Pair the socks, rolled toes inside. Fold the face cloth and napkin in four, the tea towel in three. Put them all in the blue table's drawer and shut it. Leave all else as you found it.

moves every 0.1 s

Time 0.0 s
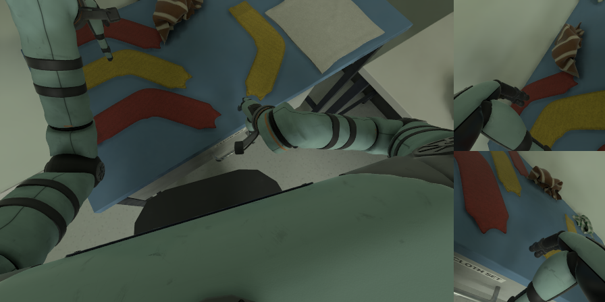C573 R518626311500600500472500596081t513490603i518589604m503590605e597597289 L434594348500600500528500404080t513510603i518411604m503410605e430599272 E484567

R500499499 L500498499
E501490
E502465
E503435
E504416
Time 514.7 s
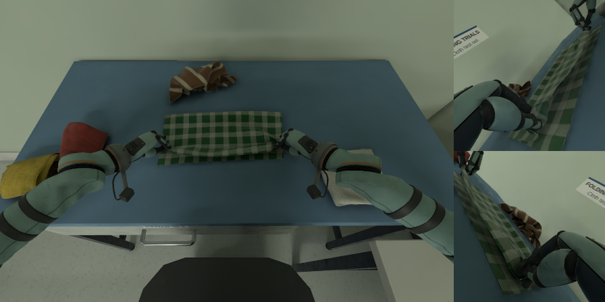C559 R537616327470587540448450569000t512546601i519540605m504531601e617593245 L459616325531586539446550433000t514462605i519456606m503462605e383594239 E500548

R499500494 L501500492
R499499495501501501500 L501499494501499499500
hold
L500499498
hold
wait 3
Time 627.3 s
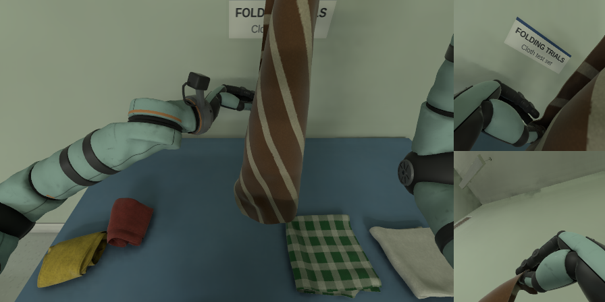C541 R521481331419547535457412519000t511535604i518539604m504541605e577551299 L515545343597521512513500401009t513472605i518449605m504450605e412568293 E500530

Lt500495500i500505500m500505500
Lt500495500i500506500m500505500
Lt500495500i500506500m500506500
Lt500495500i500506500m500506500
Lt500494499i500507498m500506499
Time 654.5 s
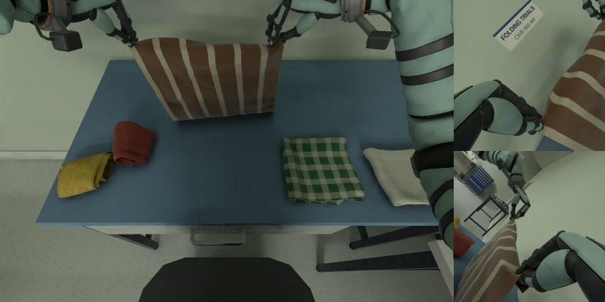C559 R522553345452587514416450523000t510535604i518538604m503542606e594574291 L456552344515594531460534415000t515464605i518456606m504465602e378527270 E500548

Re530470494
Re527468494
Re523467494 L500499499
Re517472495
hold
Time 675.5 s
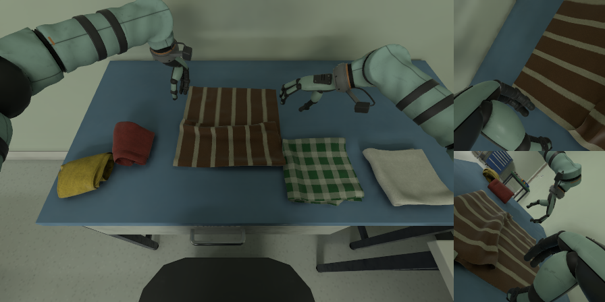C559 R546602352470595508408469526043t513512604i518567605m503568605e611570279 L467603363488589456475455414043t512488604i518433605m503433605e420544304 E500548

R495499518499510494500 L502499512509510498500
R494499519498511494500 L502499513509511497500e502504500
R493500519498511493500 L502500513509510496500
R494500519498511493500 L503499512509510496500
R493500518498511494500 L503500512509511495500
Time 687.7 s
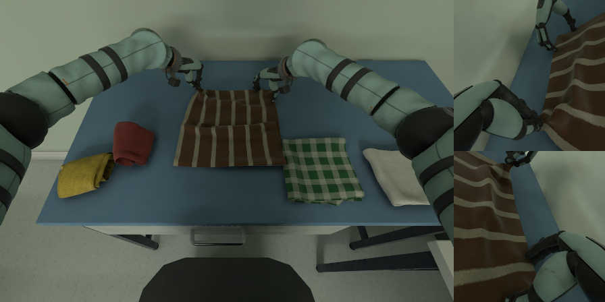C559 R531618379500600501432500574053t512506605i518572605m504572605e584566299 L477610379505600505429507430000t511463604i517464603m503460606e417559301 E500548

hold
Rt500504500m500495500
Rt500504500i500495500m500495500
Rt500504500i500495500m500495500
Rt500504500i500495500m500495500
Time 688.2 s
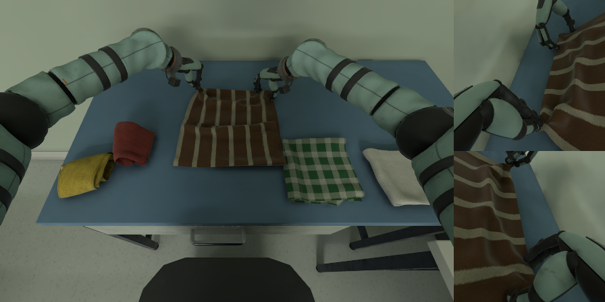C559 R531618379500600501432500574043t512510605i518565605m504565605e584565299 L477610379505600505429507430000t511463604i517464603m503460606e417559301 E500548

Rt500505500i500495500m500495500
Ri500495500m500495500
Rt500505500i500495500m500495500
Rt500505500i500495500m500495500
Rt500505500i500495500m500495500
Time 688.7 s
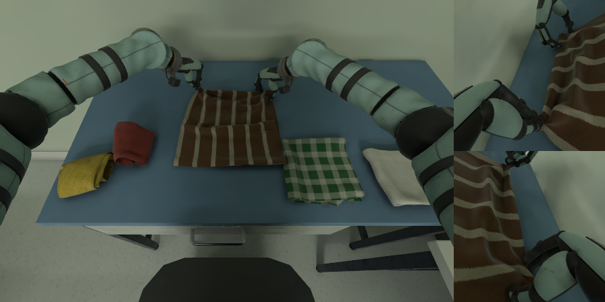C559 R531618379500600500432500574030t512515605i518558605m504557605e584565299 L477610379505600505429507430000t511463604i517464603m503460606e417559301 E500548

Rt500505500i500495500m500495500
Rt501506500i500495500m500495500
Rt501506500i500495500m500495500
Rt500506500i500494500m500495500
Rt500506500i500494500m500495500
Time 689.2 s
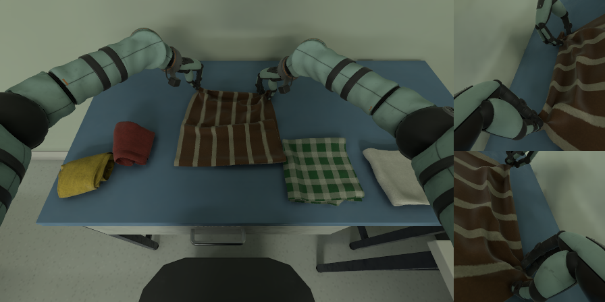C559 R531618379500600500432500574016t513522605i518552606m504550605e584565299 L477610379505600505429507430000t511463604i517464603m503460606e417559301 E500548

Rt500506500i500494500m500495500
Rt500506500i500493500m500495500
Rt500506500i499493500m500495500
Rt500507500i499492499m500494500
Rt500507499i500491497m500494499
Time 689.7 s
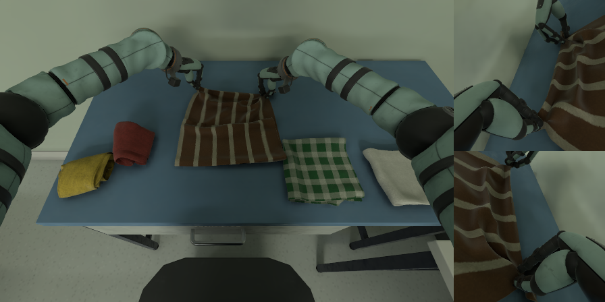C559 R531618379500600501432500574003t513528606i518543606m504544606e584565299 L477610379505600505429507430000t511462603i517464603m503459606e417559301 E500548

Rt500508499m500493499
Rt500509497i499495498m500496498
Rt502521492i498488495m500493496
Rt503531486i497482491m501490494
Rt504533483i496480489m501488493
hold
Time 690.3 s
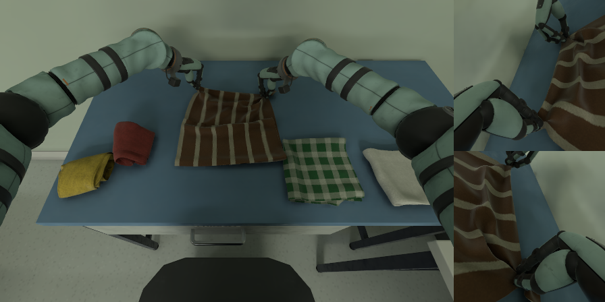C559 R531618379500600501432500574000t513529605i519541605m505543606e584565299 L477610379505600505429507430000t511462603i517464603m503459606e417559301 E500548

hold
R501501497i497480489
hold
R500501497
hold
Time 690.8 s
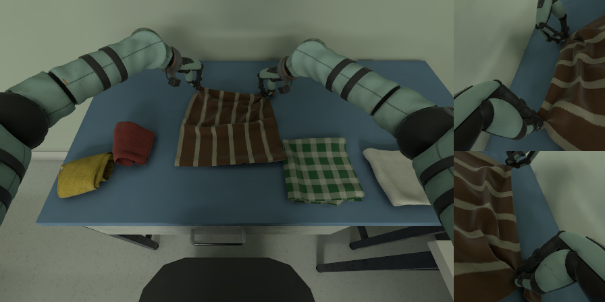C559 R531618378500600501432500574000t513530605i518541605m505543606e584565299 L477610379505600505429507430000t511462603i517464603m503459606e417559301 E500548

hold
hold
R500501497
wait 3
R500501498
hold
R500501497
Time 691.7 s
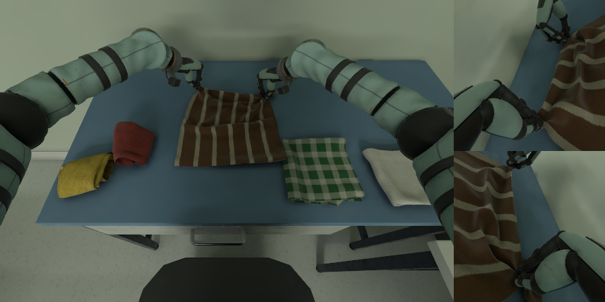C559 R531618378500600501432500574000t513530605i518541605m505543606e584565299 L477610379505600505429507430000t511462603i517464603m503459606e417559301 E500548

hold
hold
hold
R500501497
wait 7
R500499498
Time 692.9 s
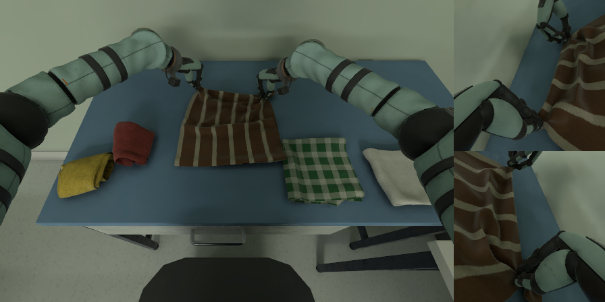C559 R530618377500600500432500574000t513530605i518541605m505543606e585565299 L477610379505600505429507430000t511462603i517464603m503459606e417559301 E500548

R501497497
R501494496501501501500
R501490496502501502500
R501488496502501502500
R501487496502501502500
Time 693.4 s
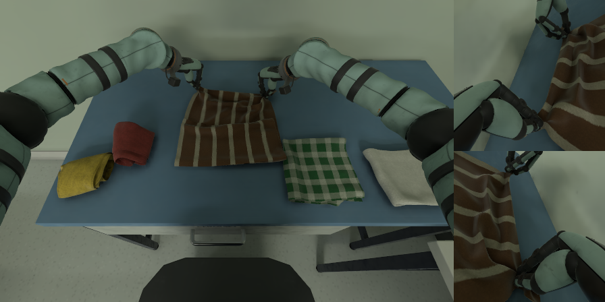C559 R531615376498600503433497574000t513530605i518541605m505543606e588565297 L477610379505600505429507430000t511462603i517464603m503459606e416559301 E500548

R501488496502501501500
R500489496502501501500
R501491497501501501500
R500494497
R500496498500500501500
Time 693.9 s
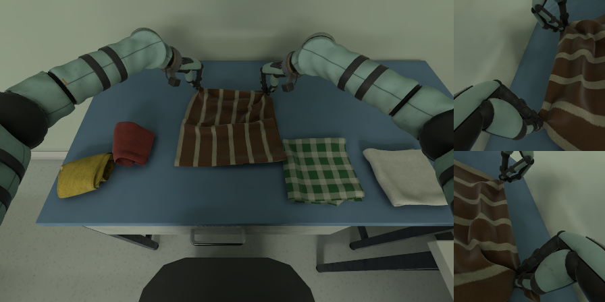C559 R531610375497600505435494576000t513530605i518541605m505543606e591563296 L477610379505600505429507430000t511462603i517464603m503459606e416559301 E500548

hold
hold
R500497497502500499500 L500496497502500501500
R500494495503500499500 L500493495503500501500
R500492494504499499500 L500490492504500501500
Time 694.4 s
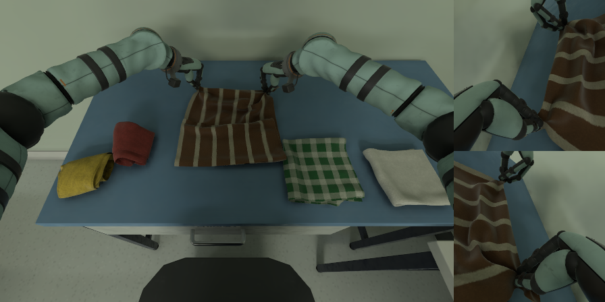C559 R531609374497600508435492575000t513530605i518541605m505543606e593563295 L477609378504600507429508430000t511462603i517464603m503459606e415558300 E500548

R499491492506499498500 L500487490506500502500
R499490490507499498500 L500486488507500502500
R499490489507499498500 L500487487507500502500
R500490489507499498500 L500488486507500502500
R500491488507499499500 L500488485508500501500
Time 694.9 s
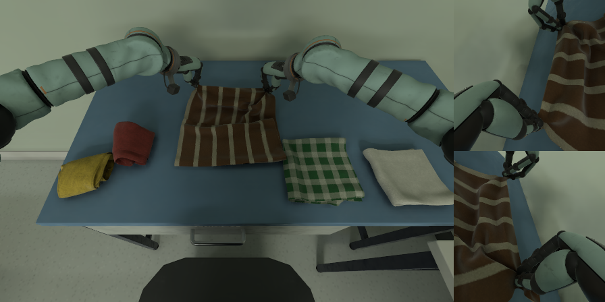C559 R531605370500598520433485573000t513530605i518541605m505543606e599562292 L477603372500598520429514431000t511462603i517464603m503459606e407555297 E500548

R500492488507499499500e510499494 L500489485508500501500
R499492488507499499500 L500491485507500501500
R499493487507500500500 L499492484506500500500
R499493487507500500500 L499491484506500500500
R499493487506500500500 L499492483506500500500
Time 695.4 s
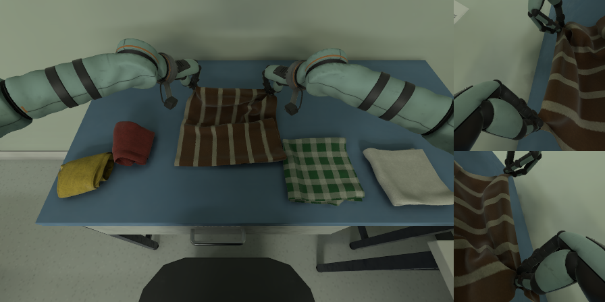C559 R531601365501595532432477570000t513530605i518541605m505543606e604563288 L477598366500595532429522433000t511462603i517464603m503459606e400556293 E500548

R499494486506500500500 L499493483506500500500
R499495487506500500500 L500494483506501500500
R499496487506500500500 L500494483506501500500
R499497486506500500500 L499495483506500500500
R499497485506500500500 L499497482506500500500
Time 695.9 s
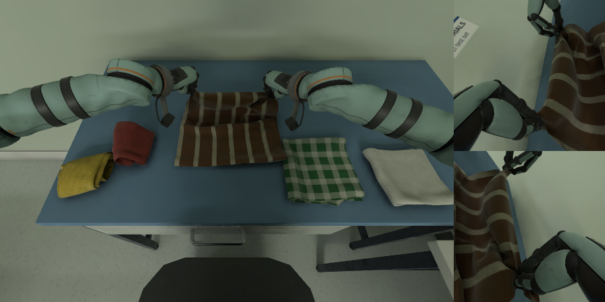C559 R530599358501590544432468566000t513530605i518541605m505543606e608567283 L476595356500590544429531437000t511462603i517464603m503459606e394559288 E500548

R499498485505500500500 L499499482506500500500
R499500485505500500500 L500500483505500500500
R499501485505500500500 L500501483505500500500
R499501485505500500500 L500503483505500500500
R499502485505500500500 L499505483504500500500
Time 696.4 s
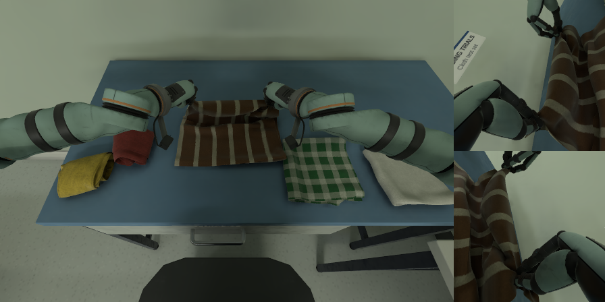C559 R529599350501585553432462563000t513530605i518541605m505543606e611573278 L476595347500585553429537441000t511462603i517464603m503459606e390565283 E500548

R499503485504500500500 L500505483504500500500
R499504486504500500500 L500506485504500500500e497509492
R499505487503500500500t504533484 L500506487503500500500
R499503490502499500500 L500505489502500500500
R500502494502499500500 L500503492
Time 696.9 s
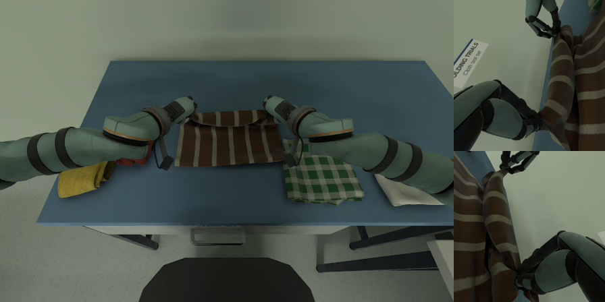C559 R529602344501581558432457560000t513530605i518541605m505543606e612579273 L476599340500581558429541443000t511462603i517464603m503459606e389571279 E500548

R500501496501500500500 L500501496501500500500
hold
hold
R500498499
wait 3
L500499500
hold
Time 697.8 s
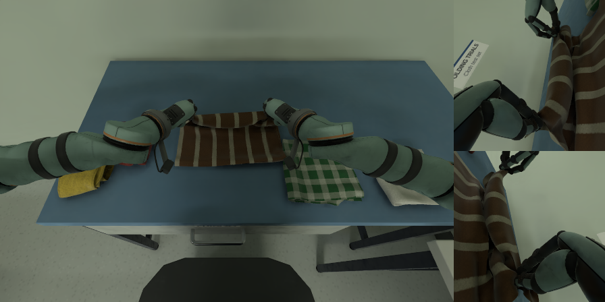C559 R529602343501581559432457559000t513530605i518541605m505543606e612579272 L476600340500581559429542443000t511462603i517464603m503459606e389572278 E500548

hold
L500498499
hold
R500499498 L500499498
R500500497501500500500 L500500497501500501500
R500501495502499499500 L500502495502501501500
R499502493502499499500 L500503492503501501500
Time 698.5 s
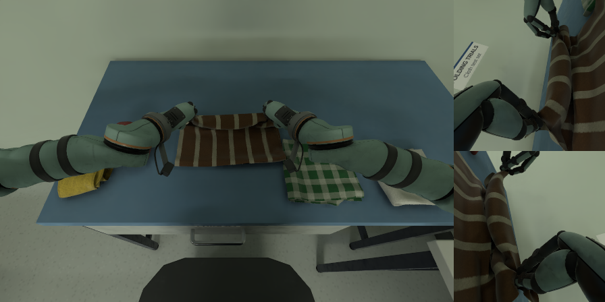C559 R529603342501580560431457558000t513530605i518541605m505543606e612580271 L476601338500580560428542445000t511462603i517464603m503459606e388573277 E500548

R499503492503499499500 L500504491503501501500
R499503492503499499500e502502496 L501505490502502501500
R499503491502499499500e502502497 L501505490502502501500
R499503492502499499500 L500505491502501501500
R499504492502498499500 L500505491502501501500
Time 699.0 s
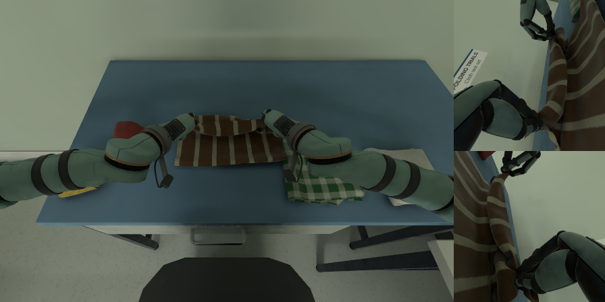C559 R528605338501577564430455555000t513530605i518541605m505543606e613582268 L476604334500577563426543448000t511462603i517464603m503459606e388576274 E500548

R499504491 L500505491502501501500
R499504491501499499500 L500506491501501501500
R498504491501498499500 L501506491501502501500
R498504492500498499500 L501505491
R498504493500499499500 L501505491500501501500
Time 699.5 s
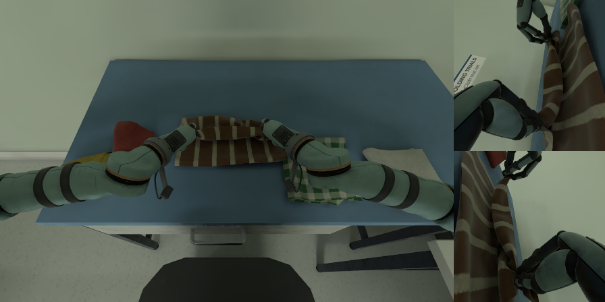C559 R527608334500576565427456552000t513530605i518541605m505543606e613584266 L477608329501576565424542451000t511462603i517464603m503459606e387579271 E500548

R498503493500499499500 L501504493
R499502494 L501502495500501501500
L501501497
R499499498 L500500498
hold
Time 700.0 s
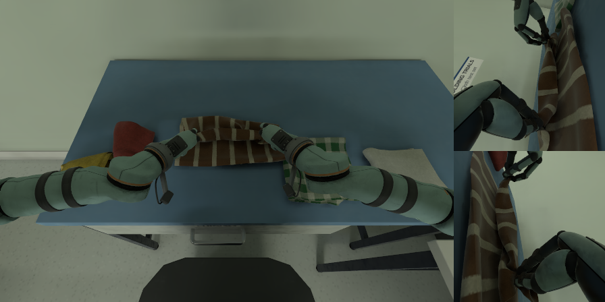C559 R527610332500576565426456552000t513530605i518541605m505543606e613585265 L477610327500576565423541452000t511462603i517464603m503459606e387580270 E500548

hold
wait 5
R500494500 L500493500499500500500
R500488501499499500500 L499487502499501499500
R500482502498499501500 L498481504498501498500e495481508
R500477502498499502500 L497476504497501498500
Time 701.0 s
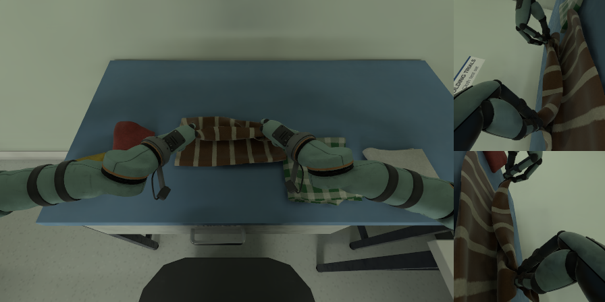C559 R527606332500577564426457551000t513530605i518541605m505543606e614582267 L477606328502577564423541452000t511462603i517464603m503459606e386576272 E500548

R500474502498498503500 L497472505497502498500
R500472503497498503500 L497471505498503497500
R500471504497498503500 L496470505498502497500
R500471503498497502500e505474511 L496470505497502497500
R500471503498497502500e505473510 L497470505497503497500
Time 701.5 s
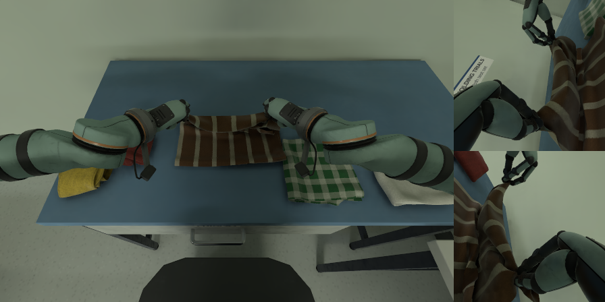C559 R527591334493580560426456551000t513530605i518541605m505543606e617571272 L475590332508581559423543452000t511462603i517464603m503459606e382561275 E500548

R500471503498498503500e504476508 L497470504497503497500
R500471502498497504500 L497470504497502497500
R499471502497496503500 L497470504498503496500
R499471503497496503500 L497470504498503496500
R499471503497496503500 L497470503498503496500
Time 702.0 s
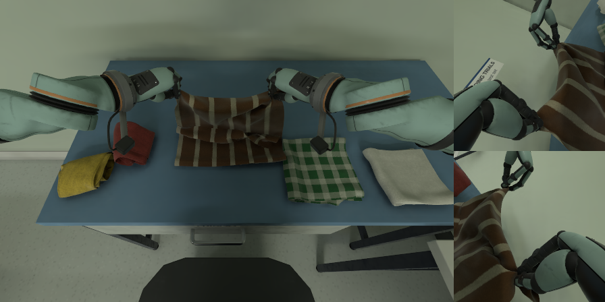C559 R526576336485582555426454549000t513530605i518541605m505543606e619557275 L473574335517583554424545454000t511462603i517464603m503459606e379547274 E500548

R499471502497495504500 L497470503498504496500
R499471502498495504500 L497470503497505496500
R499471502498495504500 L498470503497504496500
R499471503498495504500 L498470503498504496500
R499471503498495504500 L497470503498504497500
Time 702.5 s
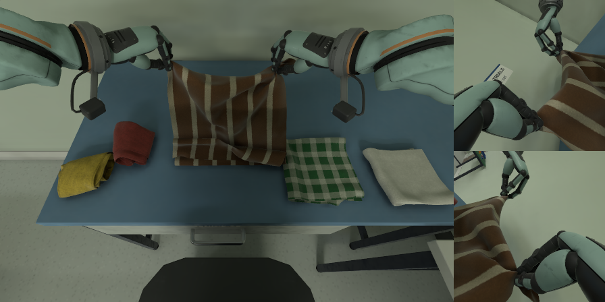C559 R525562338475583550425451544000t513530605i518541605m505543606e620544276 L472559336526584548424548457000t511462603i517464603m503459607e378534272 E500548

R499471503498495504500 L497470503498504496500
R499470503498496503500 L498470504498504496500
R499471503498497503500 L497471504498503496500
R499472504498497504500 L497471504499502496500
R499471504498497504500 L498471505499502497500
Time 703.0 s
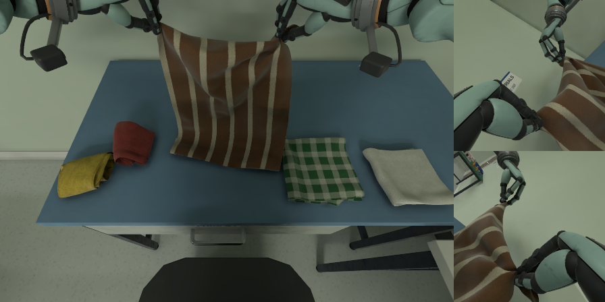C559 R524546340466583544425448541000t513530605i518541605m505543606e619536277 L471544339535583543425552460000t511462603i517465603m503459607e378526270 E500548

R499471505499498503500 L498471507499502497500e505494505
R499471506499499503500 L498471507499502496500
R499471507499499504500 L498472508499501497500
R499473508500498504500 L498473509499501497500
R499473509500498503500 L498472510500502497500
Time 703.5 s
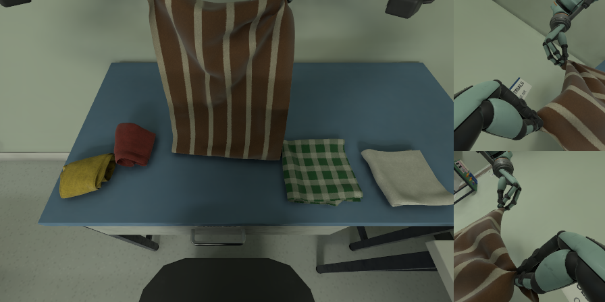C559 R523531345458582540427444539000t513530605i518541605m505543606e616532281 L470528345542582539427556461000t511462603i517465603m503459607e381525274 E500548

R499473509500499503500 L498472510500502497500
R500472509500499504500 L498473510500501496500
R500472509500499504500 L498473510499501496500
R500472509500498504500 L499472510499501496500
R500472509499498504500 L499472510500502496500
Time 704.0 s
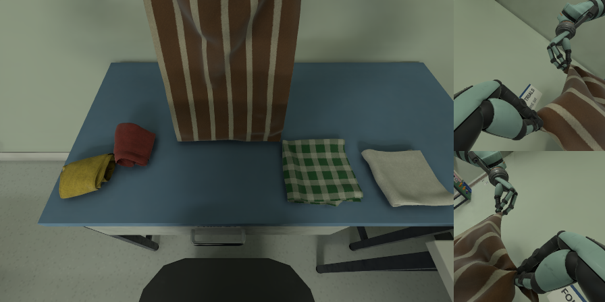C559 R523517350453580538430440538000t513530605i518541605m505543606e610529286 L469515350548580537429560463000t511462603i517465603m503459607e386524280 E500548

R500473510499499504500 L500473511500502496500
R500472510500499504500 L500473511499501495500
R501473510499499505500 L500474510499501495500
R501476509499499505500 L500475508500500495500
R501481507500500504500e491499506 L500481506500500496500e510493507
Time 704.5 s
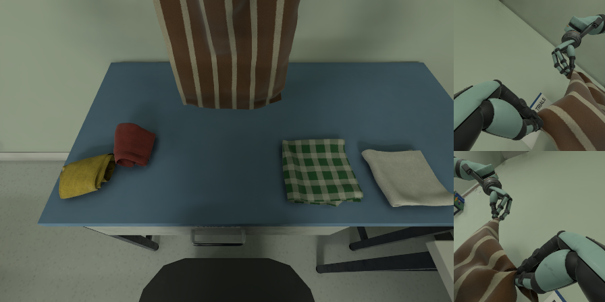C559 R523502357444576534434435537000t513530605i518541605m505543606e603526291 L469499357556575534434566463000t511462603i517465603m503459607e393521286 E500548

R500487504500500503500e492499506 L500487504
R500493501e495500504 L499492502500500499500
R500496499
hold
hold
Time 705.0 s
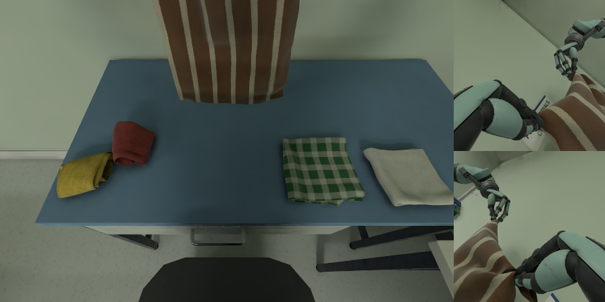C559 R523497357442575533435433537000t513530605i518541605m505543606e601523291 L469494358558574533435567463000t511462603i517465603m503459607e395518286 E500548

hold
hold
hold
hold
hold
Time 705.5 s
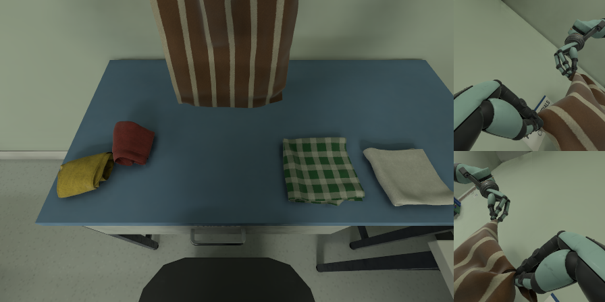C559 R523497358442575534436433537000t513530605i518541605m505543606e601524291 L469495358558574533435567463000t511462603i517465603m503459607e395518286 E500548

hold
hold
hold
hold
hold
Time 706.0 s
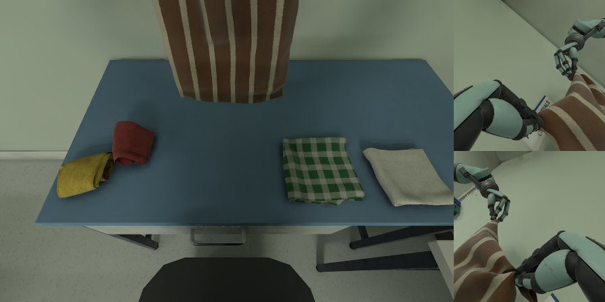C559 R523497358442575534436433537000t513530605i518541605m505543606e601524291 L469495358558574533435567463000t511462603i517465603m503459607e395518286 E500548

hold
hold
hold
hold
hold
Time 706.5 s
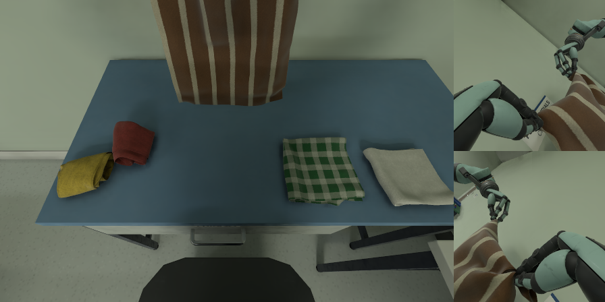C559 R523497358442575534436433537000t513530605i518541605m505543606e601524291 L469495358558574533435567463000t511462603i517465603m503459607e395518286 E500548

hold
hold
hold
hold
hold
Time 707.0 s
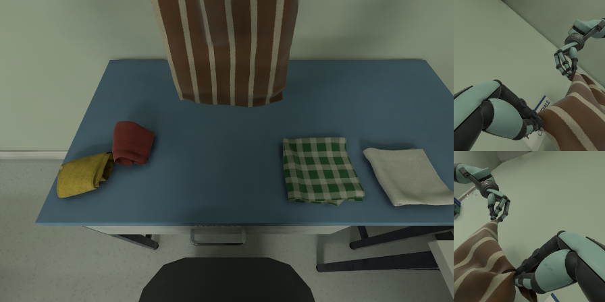C559 R523497358442575534436433537000t513530605i518541605m505543606e601524291 L469495358558574533435567463000t511462603i517465603m503459607e395518286 E500548

hold
hold
hold
hold
hold
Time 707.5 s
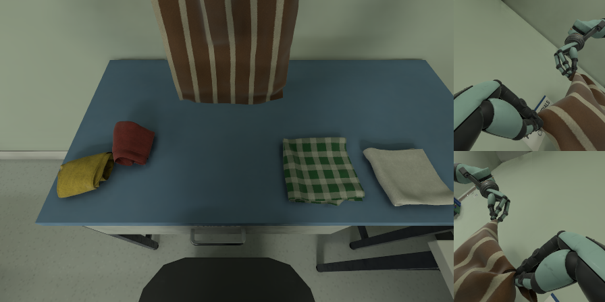C559 R523497358442575534436433537000t513530605i518541605m505543606e601524291 L469495358558574533435567463000t511462603i517465603m503459607e395518286 E500548

hold
hold
hold
hold
hold
